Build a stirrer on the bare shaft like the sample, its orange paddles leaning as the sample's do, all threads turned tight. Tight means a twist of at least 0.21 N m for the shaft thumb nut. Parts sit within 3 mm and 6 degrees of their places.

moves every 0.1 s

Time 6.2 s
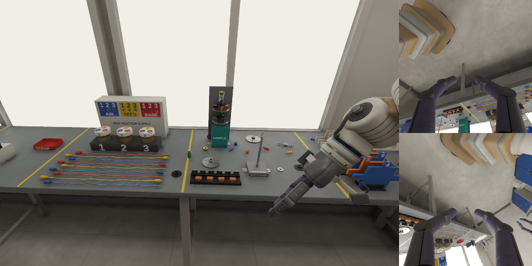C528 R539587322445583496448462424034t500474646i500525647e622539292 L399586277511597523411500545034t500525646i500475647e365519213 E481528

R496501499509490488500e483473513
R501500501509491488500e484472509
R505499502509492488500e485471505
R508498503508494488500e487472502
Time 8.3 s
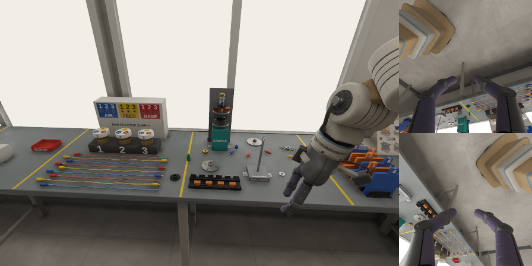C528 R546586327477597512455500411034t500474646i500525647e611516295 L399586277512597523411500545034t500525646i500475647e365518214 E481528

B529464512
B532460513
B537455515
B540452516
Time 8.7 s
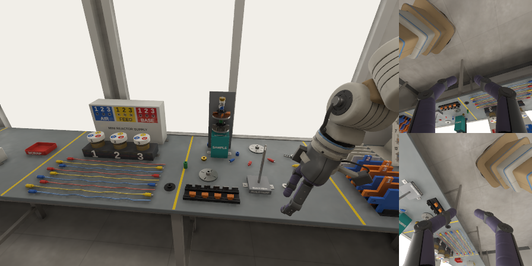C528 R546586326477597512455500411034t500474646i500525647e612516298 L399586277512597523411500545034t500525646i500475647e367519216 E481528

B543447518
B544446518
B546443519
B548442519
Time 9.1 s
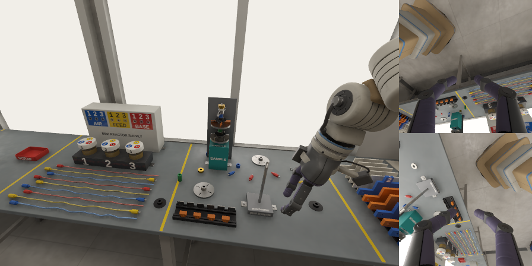C528 R546586326477597512455500411034t500474646i500525647e611516294 L399586277512597523411500545034t500525646i500475647e365518214 E481528

B548442520
B548443519
B547443519
B546444519
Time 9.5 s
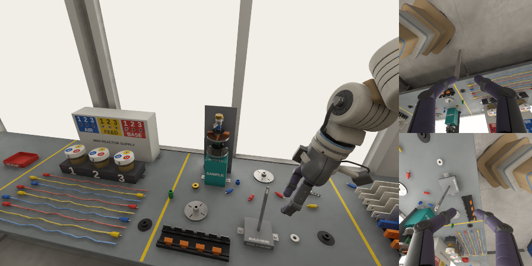C528 R546586326477597512455500411034t500474646i500525647e611516294 L399586277512597523411500545034t500525646i500475647e365518213 E481528

B545445519
B543447518
B540451516
B536456515
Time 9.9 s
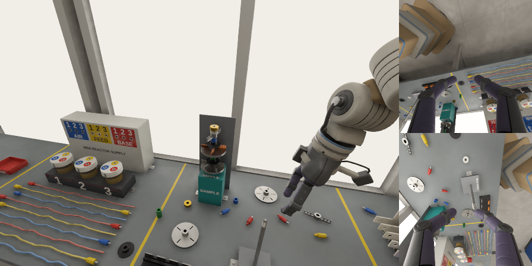C528 R546587326477597511455500411034t500474646i500525647e610515293 L399586277511597523411500545034t500525646i500475647e364518212 E481528

B534458514
B529464512
B526469510
B521475509
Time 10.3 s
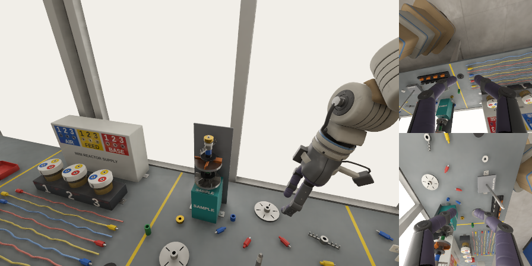C528 R546586326477597512455500411034t500474646i500525647e610515293 L399586276511597523411500545034t500525646i500475647e364518212 E481528

B516480507
B511485505
B507491503
hold
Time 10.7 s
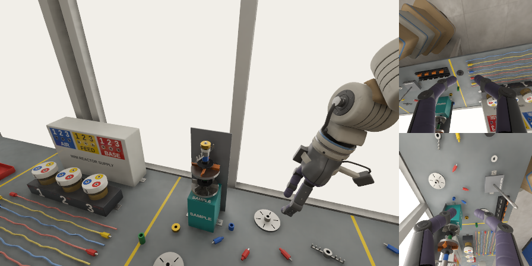C528 R546586326477597512455500411034t500474646i500525647e611515293 L399586276511597523411500545034t500525646i500475647e364519212 E481528

hold
hold
R500499499
hold
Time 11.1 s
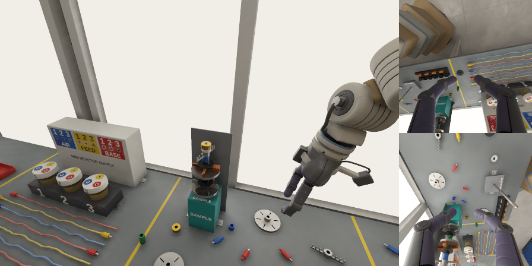C528 R546586326477597512455500411034t500474646i500525647e611516294 L399586277512597523411500545034t500525646i500475647e365518213 E481528

hold
hold
hold
E501506
E505526
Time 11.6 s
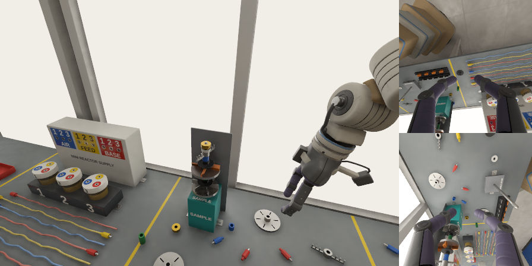C528 R546586326477597512455500411034t500474646i500525647e611515294 L399586277512597523411500545034t500525646i500475647e365518213 E481528

E511556
E516581
E517587
E513569
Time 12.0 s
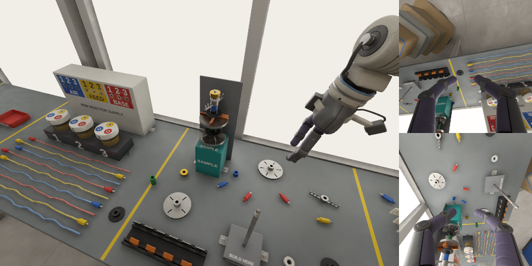C544 R552580325478597513450500413034t500474646i500525647e614509289 L402580283513597522413500550034t500525646i500475647e364512222 E484544

hold
hold
hold
hold
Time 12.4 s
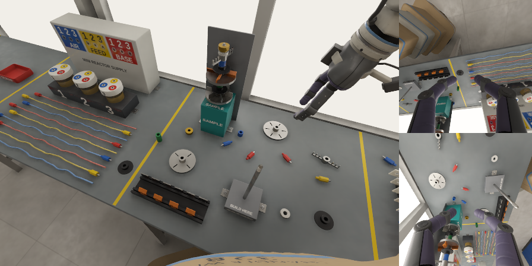C552 R554577325478597513448500415034t500474646i500525647e616506287 L403577287513597522414500552034t500525646i500475647e364509227 E486552

hold
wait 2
R497510505501501501500
R493523513501501502500
R489535520502502503500
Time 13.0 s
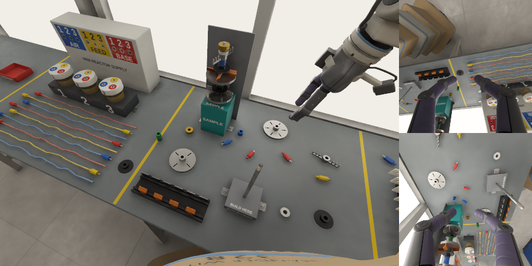C552 R553581328477596514447500415034t500474646i500525647e615508290 L403577287513597522414500552034t500525646i500475647e364509227 E486552

R486541524503503504500e492524524
R485545526503503505500e491527524
R486545526503503505500
R486546526504503504500
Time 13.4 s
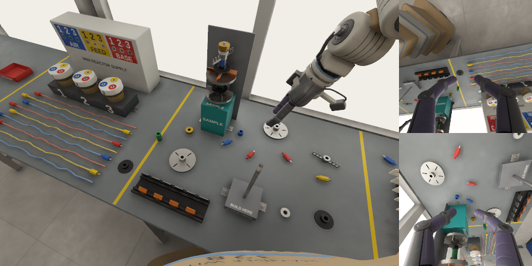C552 R547600338473595517444499417034t500474646i500525647e611517299 L403577287513597522414500552034t500525646i500475647e364509227 E486552

R485546526504503504500e488532521
R485546526504503504500e486534520
R486545525504503505500e485532517
R488539522504503504500e484524514
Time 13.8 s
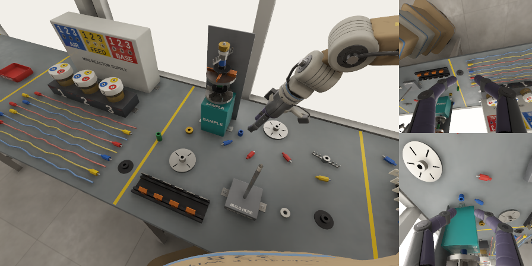C552 R541617348469593522441500419034t500474646i500525647e605530308 L403577287513597522414500552034t500525646i500475647e364509227 E486552

R491529517503502503500e486521511
R494516509e492512506
hold
hold
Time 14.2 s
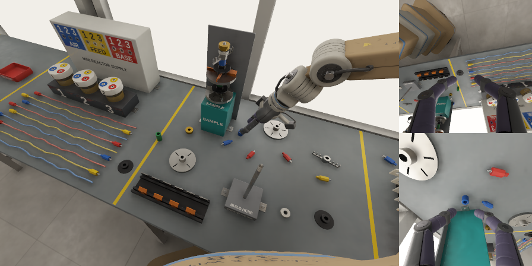C552 R538627354467591525439500420034t500474646i500525647e601535310 L403576287513597522414500552034t500525646i500475647e364509226 E486552

hold
hold
hold
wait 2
R497512503
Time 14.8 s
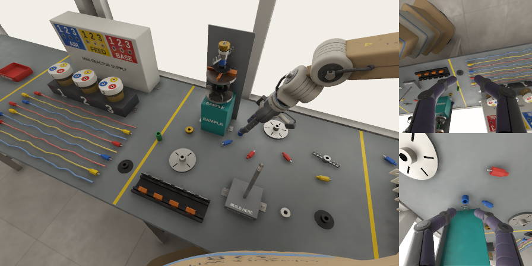C552 R538627354467591525439500420034t500474646i500525647e601535310 L403576287513597522414500552034t500525646i500475647e364509226 E486552

R494525505
R495527504
R498521501501501500500
R501511499
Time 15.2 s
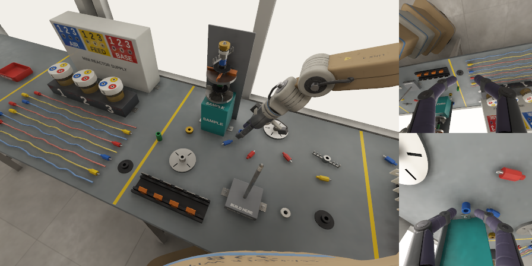C552 R536637356467591526439500421034t500474646i500525647e597541312 L403576287513597522414500552034t500525646i500475647e364509226 E486552

hold
hold
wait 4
R500498500
hold
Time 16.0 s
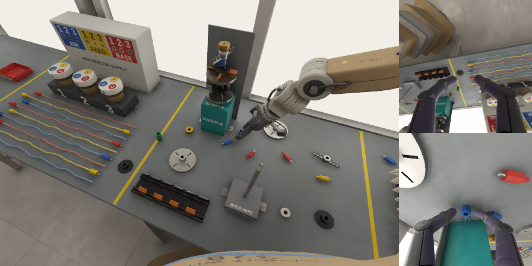C552 R536638356467591526439500421034t500474646i500525647e597542313 L403576287513597522414500552034t500525646i500475647e364509226 E486552

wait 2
Rt500504501i500495500
hold
Rt500505500i500495500
Rt500506500i500495500
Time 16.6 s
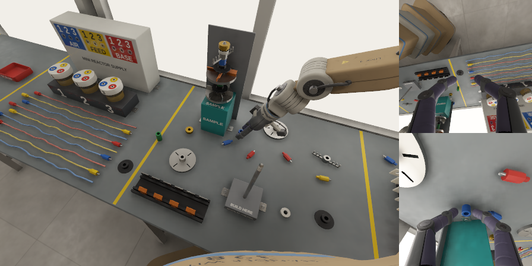C552 R536638356467591526439500421027t500478647i500521647e597542313 L403576287513597522414500552034t500525646i500475647e364509226 E486552

Rt500506500i500495500
Rt500505500i500495500
Rt500506500i500494500
Rt500503500i500497500
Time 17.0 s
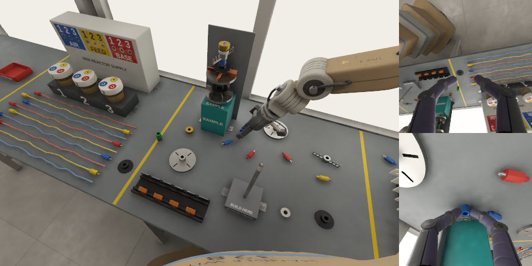C552 R536638356467591526439500421016t500484647i500516647e597542313 L403576287513597522414500552034t500525646i500475647e364509226 E486552

Rt500504498i500495498
Rt500506497i500490496
Rt500509496i500486494
hold
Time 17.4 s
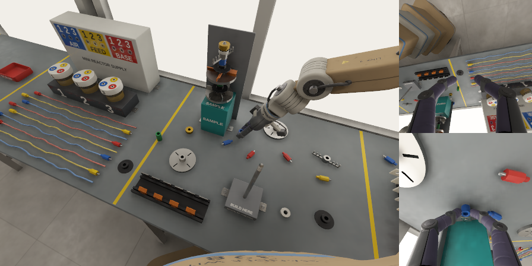C552 R536638356467591526439500421013t500485646i500515647e597542313 L403576287513597522414500552034t500525646i500475647e364509226 E486552

R500493497500498501500t500509497
R500484495500496500500i500487495
R500472489500490500500
R500463479500482500500
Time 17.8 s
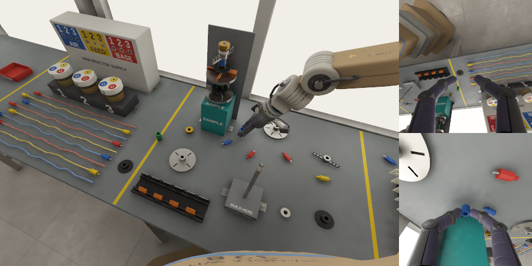C552 R536634355466591525442500418013t500485646i500515646e600538311 L403576287513597522415500552034t500525646i500475647e364509226 E486552

R501456470500474500500e518479488
R501452465500470500500
R500452463499468500500
R499453462499467500500
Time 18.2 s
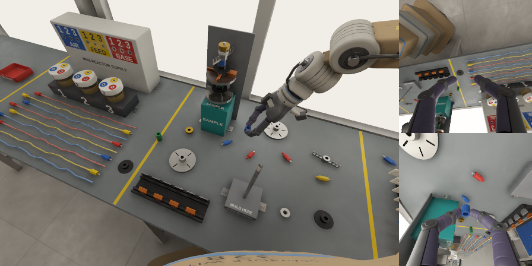C552 R536614341458590509481501402013t500485646i500515646e607529306 L403577287513597522415500552034t500525646i500475647e364509227 E486552

R498453461499467500500
R497453459499466500500
R496454457499466499500
R495457457499466499500e491471496
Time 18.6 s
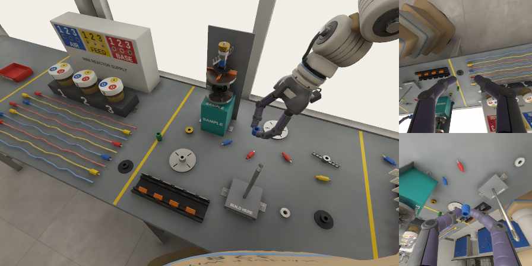C552 R535596324459591490527501404013t500485646i500515646e609520302 L403577287513597522414500552034t500525646i500475647e364509227 E486552

R494461453499466500500
R491466450499466500500
R490477452499469499500
R489488457499473499500
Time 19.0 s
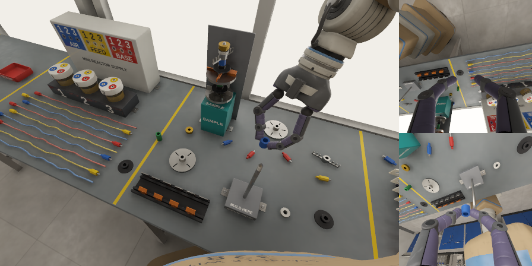C552 R532582305469591473568501426013t500485646i500515646e605510301 L403576287513597522414500552034t500525646i500475647e364509227 E486552

R491497469498481500500
R495499484
R499499495499497501500
hold
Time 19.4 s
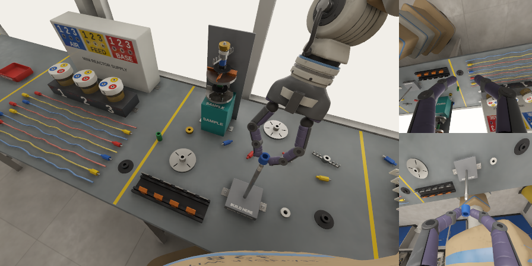C552 R529581297474591467579500439013t500485646i500515646e601508302 L403577287513597522414500552034t500525646i500475647e365509227 E486552

hold
hold
hold
hold
R501508499
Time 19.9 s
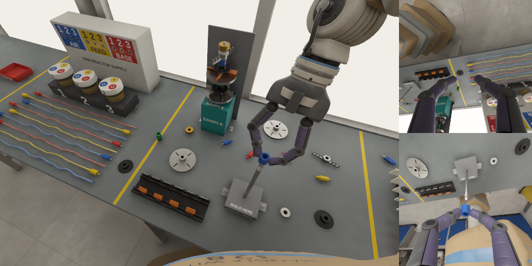C552 R529582297474591467579500439013t500485646i500515646e601508302 L403577287513597522414500552034t500525646i500475647e364509227 E486552

R502517499
R502521500
R502523500
R501531499e494512509
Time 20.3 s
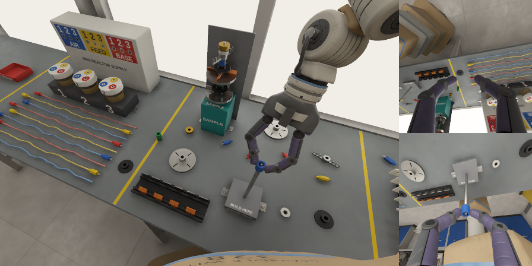C552 R530592297474590466579500439013t500485646i500515646e601512305 L403577287513597522414500552034t500525646i500475647e364509227 E486552

R500540498
R500544499
R500545499
R500546498
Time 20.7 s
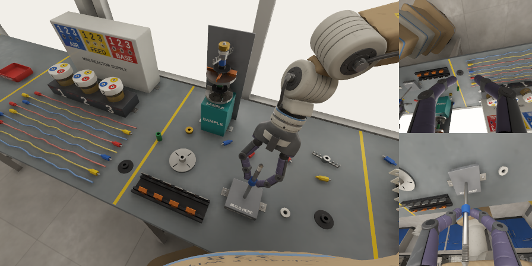C552 R530611297474590466579500439013t500486646i500515646e597522310 L403577287513597522414500552034t500525646i500475647e364509227 E486552

R500544498
R500545499
R500542499e489525508
R500533498
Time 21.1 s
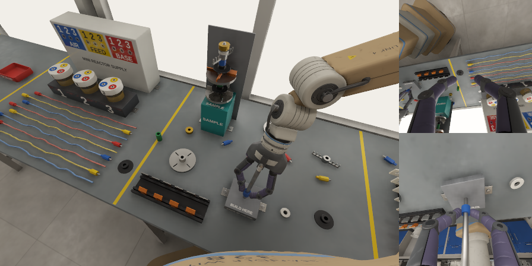C552 R530629297474590466579500439013t500486646i500515646e594533314 L403577287513597522414500552034t500525646i500475647e364509227 E486552

R500521499
R500509499
hold
hold
Rt500507497i500490496
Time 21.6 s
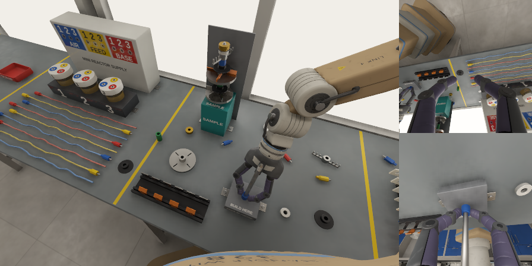C552 R530633297474591466579500439013t500486646i500515646e592537315 L403577287513597522415500552034t500525646i500475647e364509227 E486552

R500498499t500502499i500497499
R500497499t500499500i500501500
Rt500497500i500503500
R500497499t500495500i500505500
R501497499t500489500i500510500
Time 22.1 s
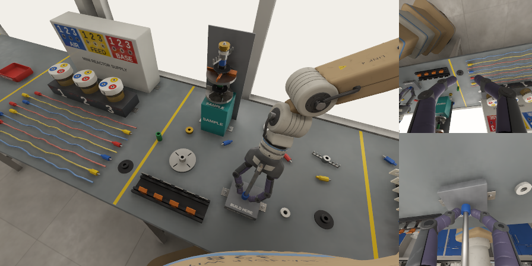C552 R530632297474591467579500439019t500483646i500518647e593536315 L403577287513597522414500552034t500525646i500475647e364509227 E486552

R503493502t500491500i500508500
R505489505t500495500i500505500
R507487508
R509488509
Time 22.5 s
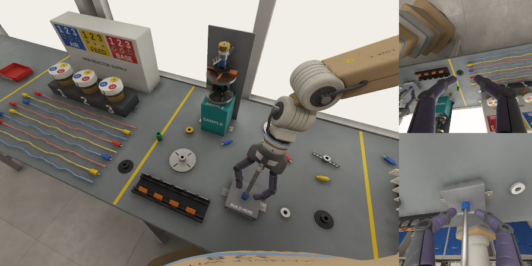C552 R531629299474591467579500439034t500474646i500525647e595534314 L403577287513597522414500552034t500525646i500475647e364509227 E486552

R506492506
R503496502
hold
hold
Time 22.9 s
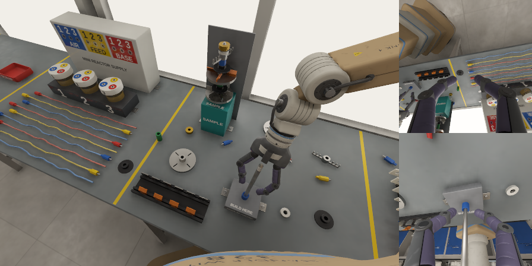C552 R533627301474591467579500439034t500474646i500525647e596532313 L403577287513597522414500552034t500525646i500475647e364509227 E486552

hold
hold
hold
R501500498
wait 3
Rt500498501i500502501
Rt500486503i500514503
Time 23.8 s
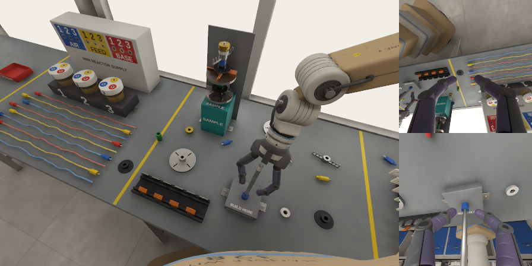C552 R533627301474591467579500439035t500474646i500525647e596533313 L403577287513597522414500552034t500525646i500475647e364509227 E486552

Rt500470504i500531504
Rt500457499i500541500
Rt500464497i500537497
Rt500479496
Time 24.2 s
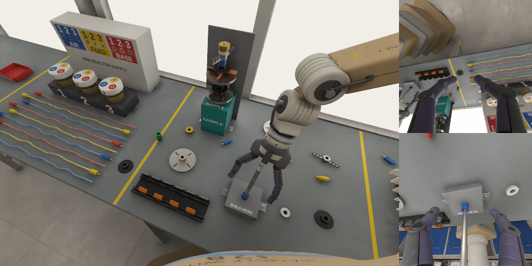C552 R533627301474591467579500439114t500433648i500564650e596533313 L403577287513597522414500552034t500525646i500475647e364509227 E486552

hold
Rt500498499
hold
R505499507500504500500t500512499i500488499
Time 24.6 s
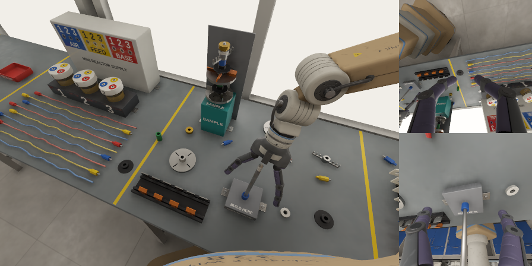C552 R533627301474591467579500439126t500426646i500574647e596533313 L403577287513597522414500552034t500525646i500475647e364509227 E486552

R513500520500510500500t500512500e516507493
R523500535500518500500t500511499i500490499
R530501544500526500500t500508499i500490499
R535501551500532500500t500506500i500488500
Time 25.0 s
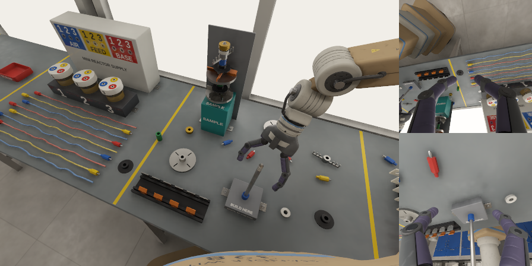C552 R541627314467590473562500422105t500439646i500560647e605535308 L403576287513597522415500552034t500525646i500475647e364509227 E486552

R535501552500535500500t500506500i500488500
R535501553501536499500t500506500i500488500
R535501552501537499500t500507500i500488495
R534500552501538500500t500507500i500488491
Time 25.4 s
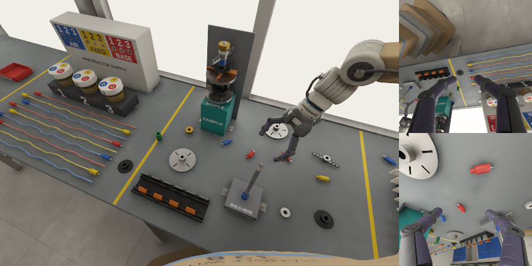C552 R555628336458591493516500401081t500447646i500545646e613537302 L403576287513597522415500552034t500525646i500475647e364509227 E486552

R533500552501539500500t500508500i500486485
R531500548501537499500t500508497i500489488
R526500540501532499500t500508494i500491492
R517499527501522500500t500508491i500497497
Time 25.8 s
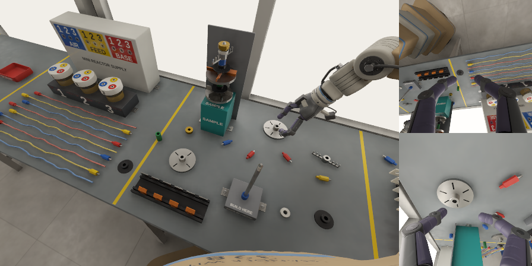C552 R568629357460591514466500406056t500457643i500530631e615540300 L403576287513597522414500552034t500525646i500475647e364509227 E486552

R508499513501511500500t500511488i500497499
Rt500511490
Rt500509493
Rt500501502i500497499
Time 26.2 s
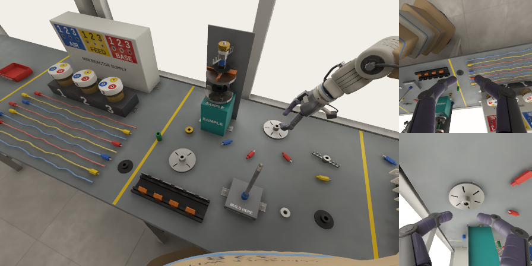C552 R570629361462590519456500410041t500470631i500527630e615541300 L403576287513597522414500552034t500525646i500475647e364509227 E486552

Rt500494504i500499500
Rt500499499
Rt500503496i500501501
hold
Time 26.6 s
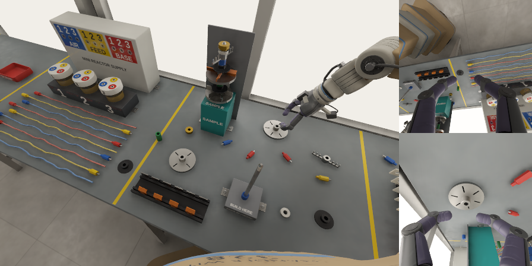C552 R570629360462590519457500410041t500469631i500526630e615541300 L403576287513597522414500552034t500525646i500475647e364509227 E486552

hold
Rt500502500
hold
R499498499
hold
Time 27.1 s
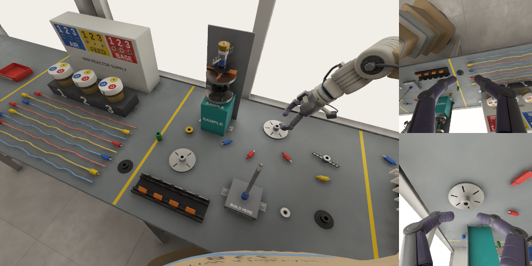C552 R570629360462590519457500410038t500472630i500527631e615541300 L403576287513597522414500552034t500525646i500475647e364509227 E486552

R499498499
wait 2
R496507500
R492517502500501500500e489507510
R493521502e488508510
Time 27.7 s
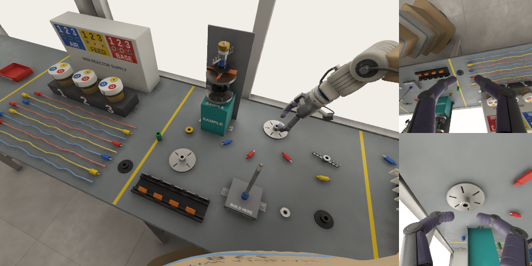C552 R568633361462591519456500410038t500472630i500527631e613542302 L403576287513597522414500552034t500525646i500475647e364509227 E486552

R496519502500501500500
R499515500
R500511499
R500505498
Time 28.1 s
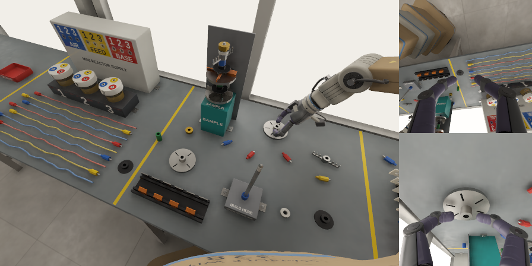C552 R568640362462591519456500410038t500472630i500527631e611546304 L403577287513597522415500552034t500525646i500475647e364509226 E486552

hold
hold
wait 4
Rt500505500i500495500
hold
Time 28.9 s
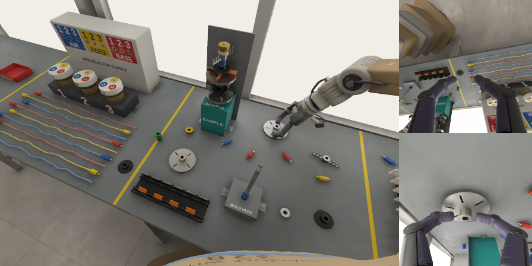C552 R567641362462591519456500410036t500473630i500526631e611546304 L403577287513597522414500552034t500525646i500475647e364509227 E486552

Ri500495500
Rt500503500i500495500
Ri500495500
Rt500502500i500495500
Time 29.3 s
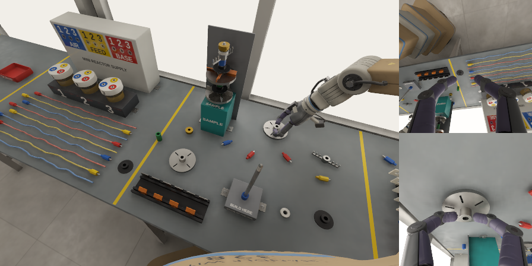C552 R567641362462591519456500410026t500478630i500521631e611546304 L403577287513597522415500552034t500525646i500475647e364509227 E486552

Rt500503500i500495500
Rt500504500i500498500
Rt500504500i500500499
Rt500504499
